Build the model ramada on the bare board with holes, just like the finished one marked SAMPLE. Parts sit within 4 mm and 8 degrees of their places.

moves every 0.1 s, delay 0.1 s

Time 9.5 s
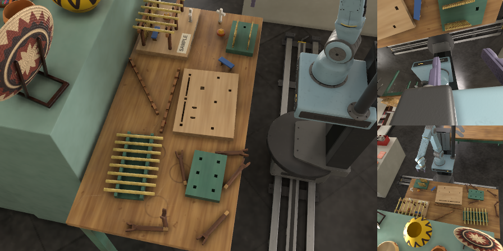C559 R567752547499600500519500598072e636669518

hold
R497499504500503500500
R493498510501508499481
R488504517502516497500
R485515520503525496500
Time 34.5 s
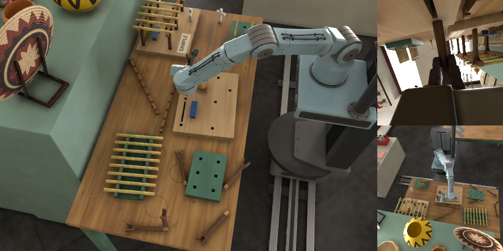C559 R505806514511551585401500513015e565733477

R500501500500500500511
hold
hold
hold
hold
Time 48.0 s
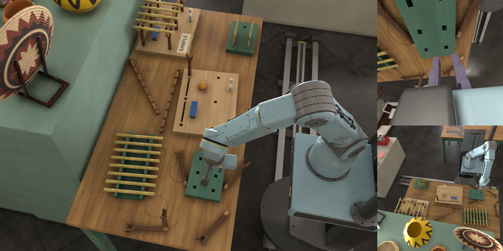C559 R522796380500600500599500487021e578686377

B501560500
B501556501
B500553500
B500548500
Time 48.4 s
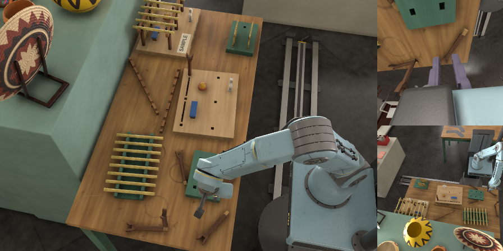C559 R517796355499600500599500487021e573686351

B501541500
B501536500
B500531500
B500525500
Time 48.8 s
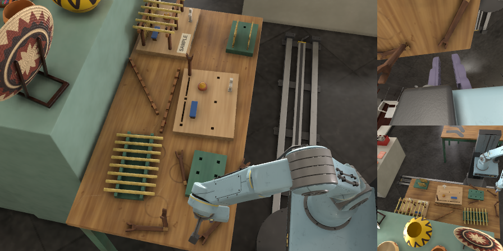C559 R514796338499600500599500487021e569686333

B500519500
B500512500
hold
hold
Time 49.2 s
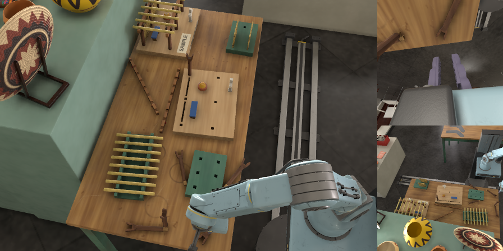C559 R512796330499600500599501487021e568686324

hold
hold
hold
R495490502500501500500
R487480505500502500504
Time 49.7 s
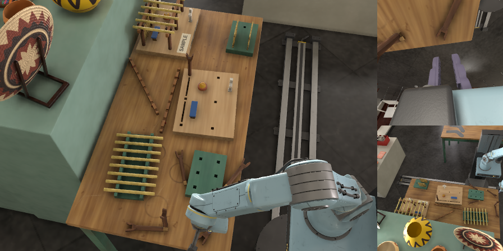C559 R512796331499600500599501487021e568686324

R474476510500503500500
R462479514500504500500
R455482517500505500500
R455486517500505500500
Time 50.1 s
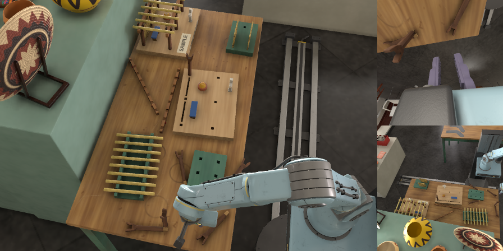C559 R502787335499600500599500483025e566686326

R456492516500504500500
R461499514500503500500
R473506510500503500500
R484511505
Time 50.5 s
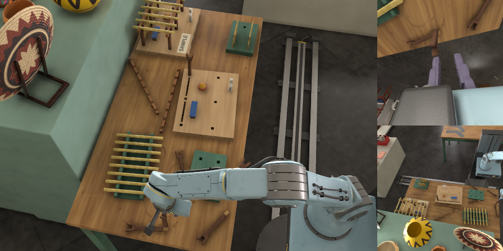C559 R483783342500600500597500477025e554695329

R493509502
R498503500500500501500
R501500500
hold
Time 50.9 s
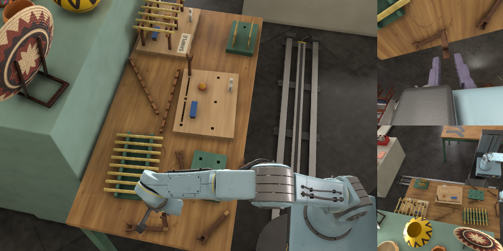C559 R478786343500600500597500475025e550699329

R500502500
R500513500500501500500
R501526500
R500531500500501500500
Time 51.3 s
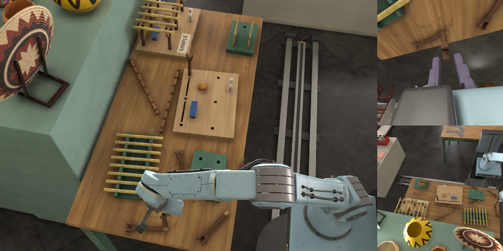C559 R479788343500600500597500474025e550700329

R500529500
R501524500
R502517500
R502508500
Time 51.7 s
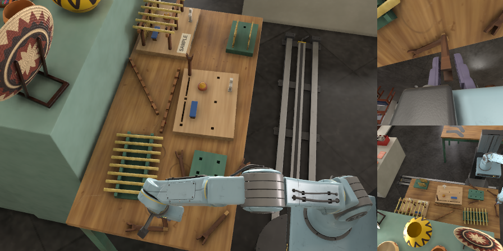C559 R479801343500600500596500473025e545705328

R501502500
hold
R500499500500500500475
hold
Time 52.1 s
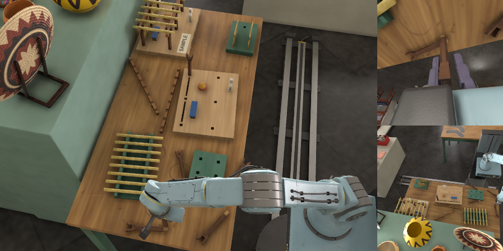C559 R479803343500600500596500473025e545706328

hold
hold
hold
hold
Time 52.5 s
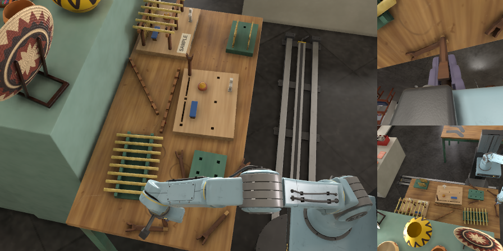C559 R479803343500600500596500473015e545705328

R500487500
R502475504500499500500
R508472519500494500500
R514478537500489499500
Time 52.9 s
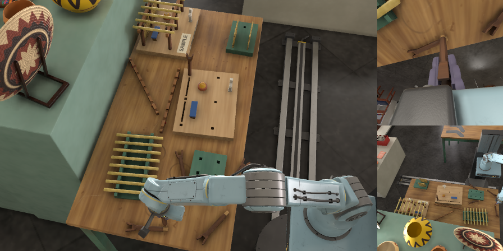C559 R480797344499600500597501474015e547703329

R518486547499484499500
R520493550499481500500
R520497550500481500500
R520498551501481500500
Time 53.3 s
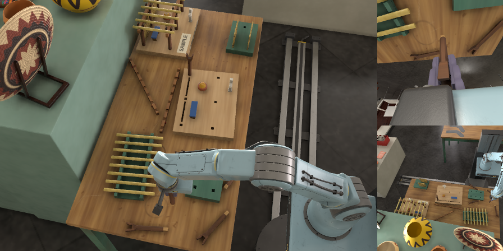C559 R487791362500600499600500496015e552695341

R520498551500480500500
R520498552500480500500
R520498550500481500500
R520499550500480500500
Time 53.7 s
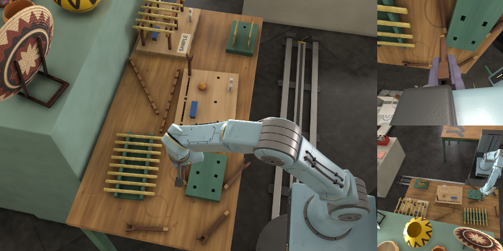C559 R495790385499600499597501526015e556692356

R520498550500480500500
R519498550501481500500
R519498550501481500500
R520499550500481500500
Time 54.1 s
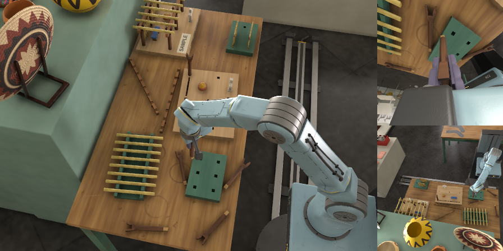C559 R504789407499600500584501554015e560691370

R520498551500480500500
R520498551500480500500
R520499551500481500500
R519499550500481500500
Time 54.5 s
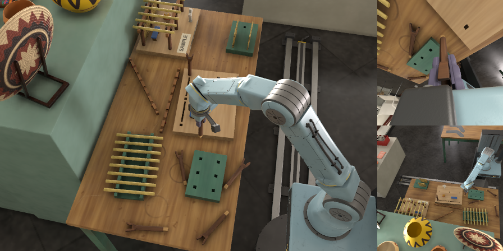C559 R513788429499600500565500576015e565693385

R519498550500480500500
R520499551500480500500
R519500550500481501500
R519501550500481501500
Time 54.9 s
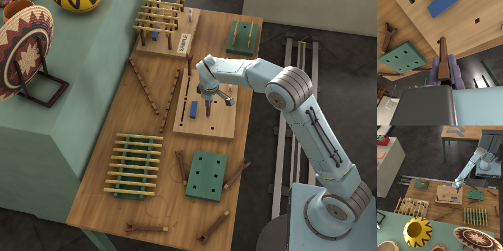C559 R521788451500600500539500592015e570698399

R518505545501484500500
R515509537501487500500
R509512523500493500500
R505513513500497500500
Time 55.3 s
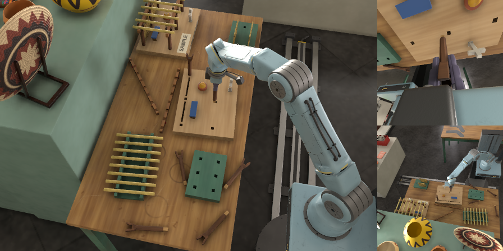C559 R529790471499600500516500599015e574706412

R501509505
hold
hold
R500503499500501501500
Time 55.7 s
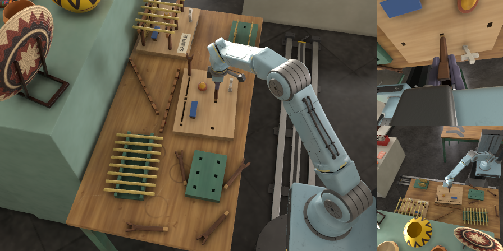C559 R530793474499600500513500599015e574709415

R500507499
R500508500
R500508500
R500508500
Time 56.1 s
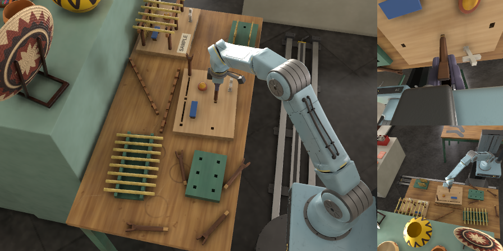C559 R530796474498600500514500599015e574709415

R500509500
R500509500
R500507500
hold
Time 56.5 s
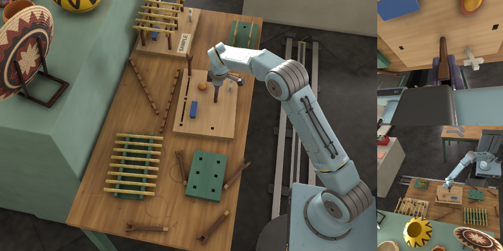C559 R530799474499600500514500599015e574711416

R500501500
hold
hold
R500500500500500500510
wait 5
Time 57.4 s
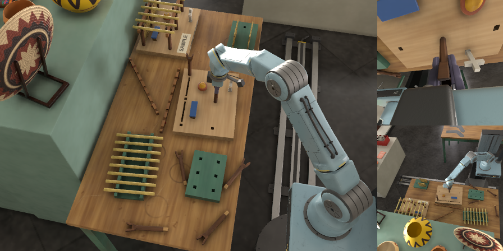C559 R530800474498600500514500599015e574711416

hold
hold
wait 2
R499500498
R499498497
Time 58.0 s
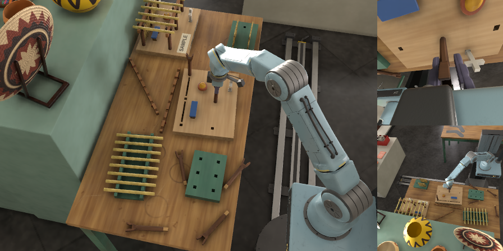C559 R530800474498600500514500599025e574711416

R500487498
R500474499
R500462496
R499459489500499499500
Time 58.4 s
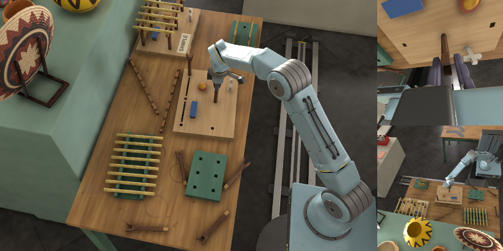C559 R530793473498600500514500599025e574708414

R499472472503495497500
R498490456505492494500
R498503449506491492500
R499508448507490492500
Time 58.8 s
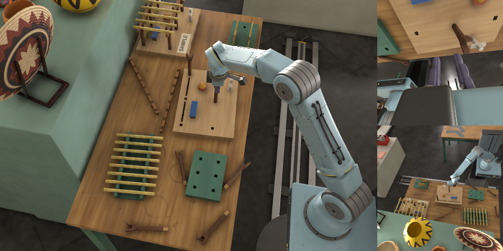C559 R529783459504600505506494600025e575697403

R499510449507490491500
R498510448506489491500
R498510449506489491500
R499510449506490490500
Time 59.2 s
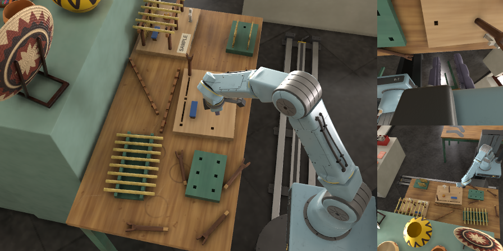C559 R529788436515597517489485598025e571690387

R498510449505490489500
R497511448505490489500
R498510449505490490500
R498510449505491489500
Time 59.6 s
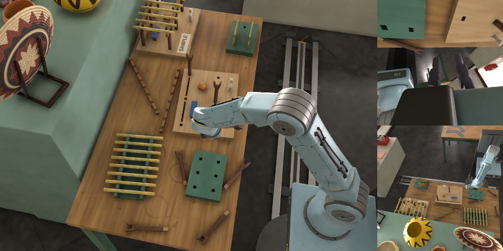C559 R528792414526592528471480594025e565688372

R499510449504491488500
R498510449504491488500
R498510449504491488500
R498511448504491488500
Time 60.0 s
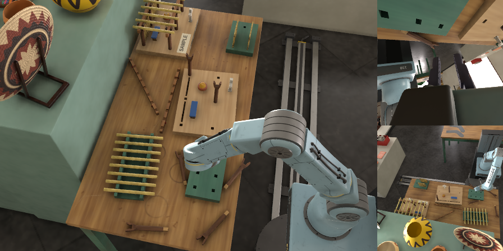C559 R527797391537585539455480587025e559690358

R498511449503492488500
R498510450503492488500
R498510449503492487500
R498511448502492487500
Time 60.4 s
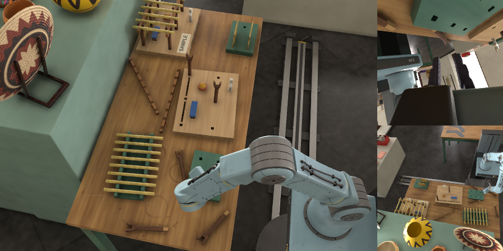C559 R527801369546574548441485579025e551696344

R498514450502493487500
R499517452502494487500
R499522458502495488500
R499526467501495490500
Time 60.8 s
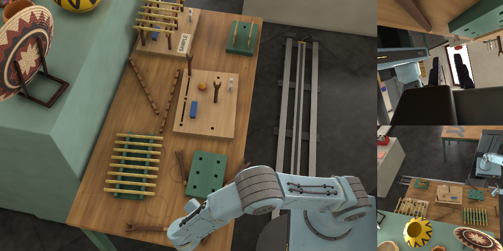C559 R526808347554563556431495572025e544706330

R499525480500497494500
R500521490500499497500
R500512497
hold
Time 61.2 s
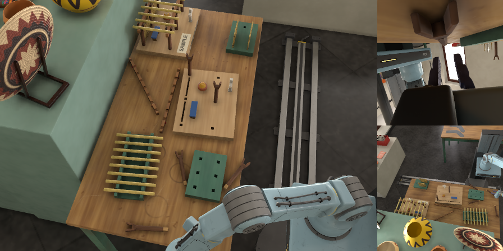C559 R526817339557558558428501570025e538718322

hold
R500500500
R500502500
R499510500
R499518500
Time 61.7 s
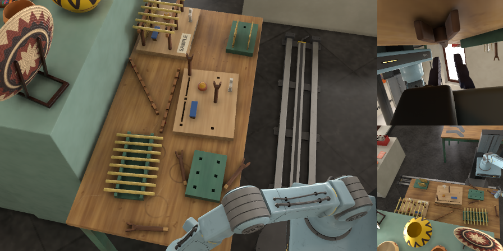C559 R526818339557558558428501570025e537719322

R499519500
R498513501
R499507501
hold
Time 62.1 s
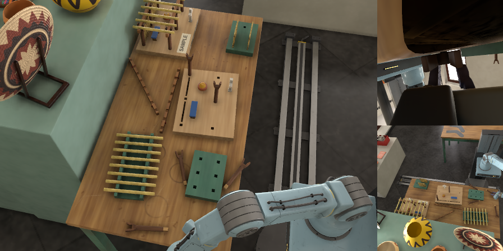C559 R525825339557558558428501570025e534725321

hold
R500500500500500500475
hold
hold
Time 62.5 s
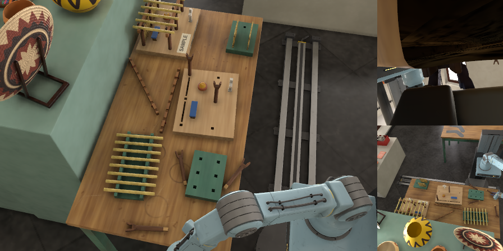C559 R525826339557558558428501570021e534725321

hold
hold
hold
R499488503501501501500
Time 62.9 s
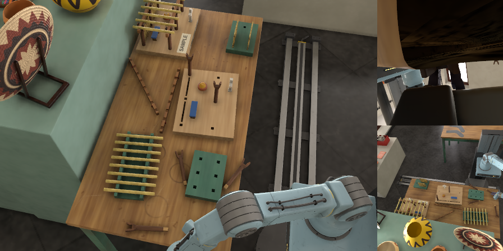C559 R525826339557558558428501570015e534725321

R498476508502502503500
R496470521506506510500
R493471535510510515500
R491475544511513519500
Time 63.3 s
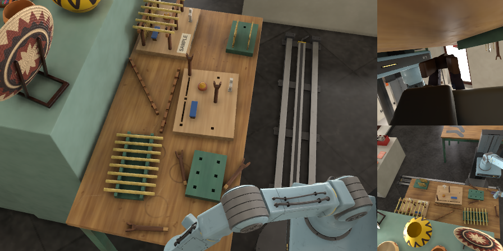C559 R524817344555559558432492573015e537718323

R490480548512514521500
R489485551513515521500
R489487551512515521500
R489489551511515521500
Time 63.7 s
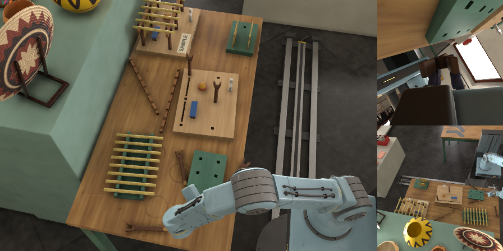C559 R520808364549565558456461581015e542709331

R490488551511516522500e504491523
R489489552511516522500
R489489552510516521500
R489489551509517521500
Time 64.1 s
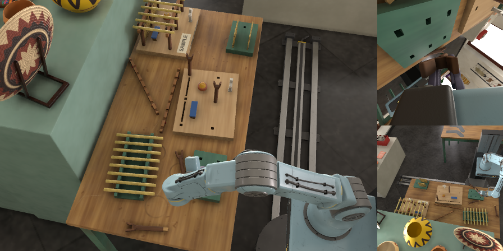C559 R515803387541570558492439579015e543705341

R490489551509517521500
R490488551509517522500
R489488552508517522500
R489488552507517521500
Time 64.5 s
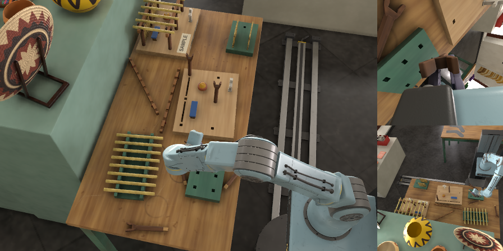C559 R510798410533574558533433567015e544704350

R490489551507518521500
R490489551506518521500
R489488551506518521500
R489488552505519521500
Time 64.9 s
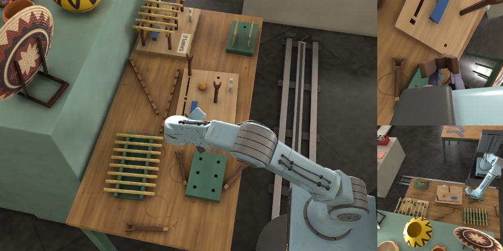C559 R506793432525578558569444546015e544706361

R490489551504519521500
R490490553504519522500
R490492553504519521500
R490497552503519521500
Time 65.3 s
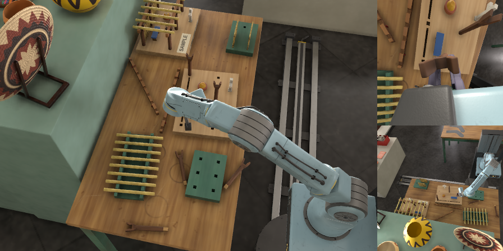C559 R501788456516581557593468518015e543710375

R491504550503518520500
R492514540502514516500
R494522529501510511500
R497523514501505506500
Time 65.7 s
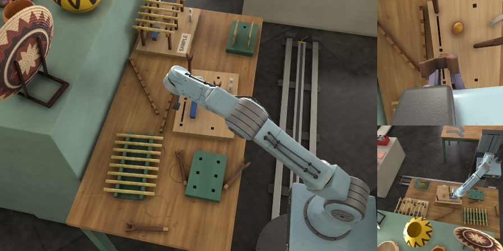C559 R497790477508582557600496492015e543721389

R498519504
R499511499500500500500
R500504500
hold
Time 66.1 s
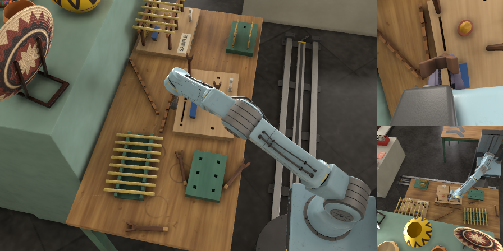C559 R496798481507582557599501487015e541727393

hold
R500504499
R500507499
R500508500
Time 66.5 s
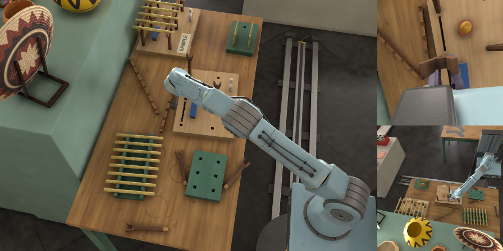C559 R496798480507582557599501487015e541727393

R500508500
R500506500
R500503500
R500501500
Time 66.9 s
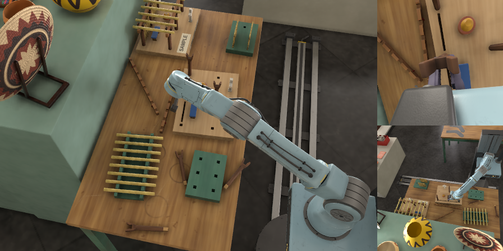C559 R496802480507582557599501487015e541729393

hold
hold
hold
R500503500
R500506500
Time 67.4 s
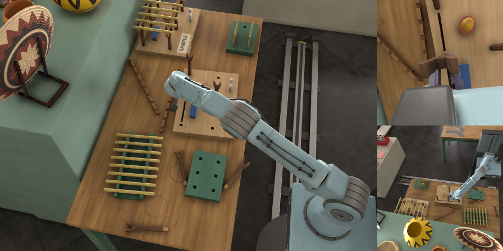C559 R496802480507582557599501487015e541729393

R500507500
R500506500
hold
hold
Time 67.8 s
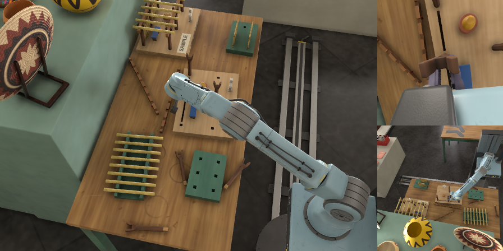C559 R496805480507582557599501487015e540730393

hold
R500500500500500500511
hold
hold
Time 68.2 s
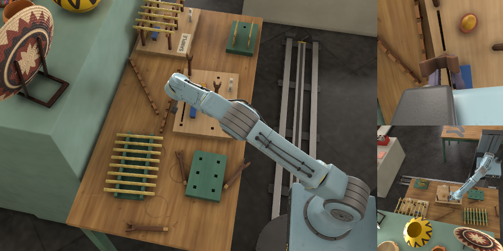C559 R496805480507582557599501487019e540731393

hold
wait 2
R499500500
R497498498
R497490493
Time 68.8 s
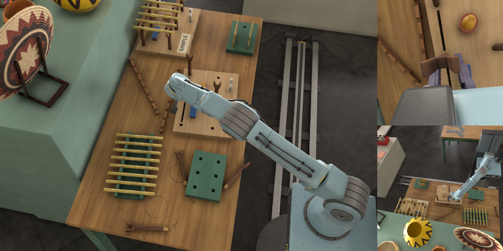C559 R496805480507582557599501487026e540731393

R498481486499500500500
R498478476495500500500
R497481467489499498500
R498491458480497497500
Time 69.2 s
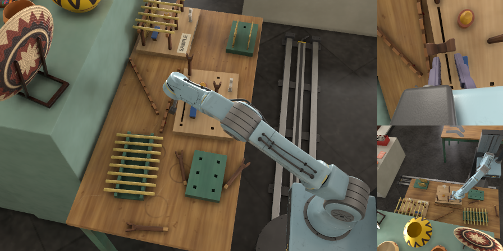C559 R495798474507584554599500487026e541724389

R499502451472496496500
R499509447468496496500
R497511444466495497500
R497511444466495498500
